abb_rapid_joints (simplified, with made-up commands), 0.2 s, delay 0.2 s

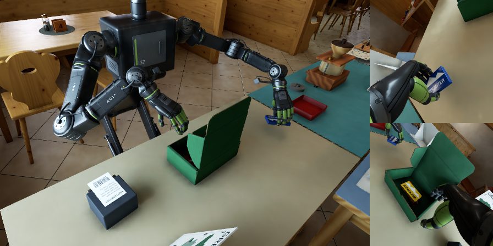R joints 40 39 -35 135 47 -91 33, 410 -109 960, 7 8 -99, 86 49 10, 71, tips 15 4 125, 21 90 126, 4 90 125, -12 90 122, -27 91 109. L joints 43 62 -42 80 82 -54 -36, 552 414 852, 12 13 -98, -79 62 -2, 48, tips 15 -16 124, 21 -79 125, 4 -79 126, -12 -75 121, -27 -75 109. Torso joints 398. Base. Camera 951 -542 1517, -58 53 -62, 64 77 6
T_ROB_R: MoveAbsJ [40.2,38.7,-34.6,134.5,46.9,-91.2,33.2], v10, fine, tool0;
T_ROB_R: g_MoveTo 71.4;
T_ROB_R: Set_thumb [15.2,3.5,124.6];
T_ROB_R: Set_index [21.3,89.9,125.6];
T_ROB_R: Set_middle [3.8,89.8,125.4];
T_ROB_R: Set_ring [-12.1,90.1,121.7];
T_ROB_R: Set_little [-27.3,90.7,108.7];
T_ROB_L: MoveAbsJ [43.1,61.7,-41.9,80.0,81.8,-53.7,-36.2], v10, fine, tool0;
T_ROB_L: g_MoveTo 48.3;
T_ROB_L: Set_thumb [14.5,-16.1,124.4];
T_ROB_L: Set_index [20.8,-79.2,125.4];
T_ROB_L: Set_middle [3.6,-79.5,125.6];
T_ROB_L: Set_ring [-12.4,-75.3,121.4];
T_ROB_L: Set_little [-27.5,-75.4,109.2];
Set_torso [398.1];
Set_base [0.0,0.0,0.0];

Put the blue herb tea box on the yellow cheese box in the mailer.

T_ROB_R: Set_thumb [15.2,3.6,124.6];
T_ROB_R: Set_middle [3.9,90.5,125.5];
T_ROB_R: Set_ring [-12.1,90.3,121.7];
T_ROB_R: Set_little [-27.6,91.7,108.3];
T_ROB_L: MoveAbsJ [36.8,66.3,-42.0,102.2,72.3,-49.4,-14.5], v500, fine, tool0;
T_ROB_L: g_MoveTo 33.5;
T_ROB_L: Set_thumb [16.0,-44.3,117.4];
T_ROB_L: Set_index [20.9,-63.4,122.5];
T_ROB_L: Set_middle [4.5,-69.5,122.6];
T_ROB_L: Set_ring [-12.0,-72.4,121.2];
T_ROB_L: Set_little [-27.4,-75.4,109.2];
Set_base [0.1,0.0,0.0];
